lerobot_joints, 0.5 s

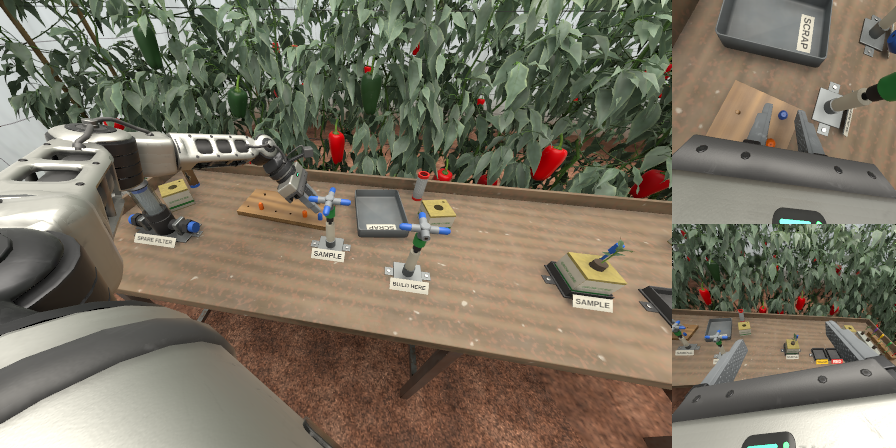R joints 37 75 43 143 -83 94 19, 295 -289 491, 93 24 -29, 33 -88 35, 110. L joints 77 67 -97 74 -53 53 -71, 516 370 74, 31 -52 -80, -86 -51 0, 32. Torso joints 463. Base. Head 32 44. Camera 109 44 490, 61 39 -69, 54 -84 0
{"right_j1.pos": 36.5, "right_j2.pos": 74.7, "right_j3.pos": 43.3, "right_j4.pos": 142.7, "right_j5.pos": -82.5, "right_j6.pos": 94.1, "right_j7.pos": 18.6, "right_grip.pos": 100, "left_j1.pos": 77.4, "left_j2.pos": 67.3, "left_j3.pos": -96.9, "left_j4.pos": 73.8, "left_j5.pos": -52.5, "left_j6.pos": 52.6, "left_j7.pos": -71.2, "left_grip.pos": 29, "t1.pos": 462.6, "forward.pos": 0.0, "left.pos": 0.0, "turn_left.pos": 0.0, "pan.pos": 32.4, "tilt.pos": 43.8}

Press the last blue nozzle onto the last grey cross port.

{"right_j1.pos": 36.5, "right_j2.pos": 74.7, "right_j3.pos": 43.4, "right_j4.pos": 142.7, "right_j5.pos": -82.5, "right_j6.pos": 94.2, "right_j7.pos": 18.5, "right_grip.pos": 100, "left_j1.pos": 72.2, "left_j2.pos": 64.4, "left_j3.pos": -96.6, "left_j4.pos": 71.0, "left_j5.pos": -50.7, "left_j6.pos": 48.7, "left_j7.pos": -74.6, "left_grip.pos": 26, "t1.pos": 462.6, "forward.pos": -0.1, "left.pos": 0.1, "turn_left.pos": 0.0, "pan.pos": 32.3, "tilt.pos": 43.8}
